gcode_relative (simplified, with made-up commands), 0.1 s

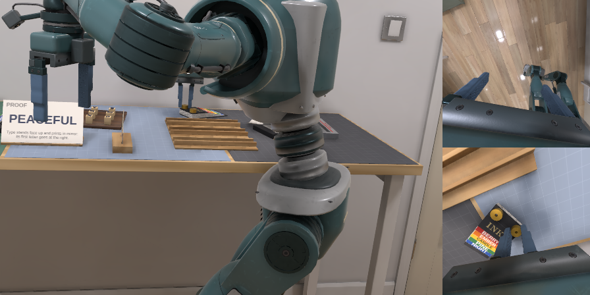R 448 -562 858, 0 0 -100, 92 39 0, 20. L 276 366 1044, 0 0 -100, 0 -100 0, 110. Base. Camera -255 1132 1264, 30 -91 -29, -94 -34 8

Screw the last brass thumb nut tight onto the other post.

T1 G91 G1 X0.0 Y0.0 Z0.0 A-0.2 B0.0 C-12.3 S0.3
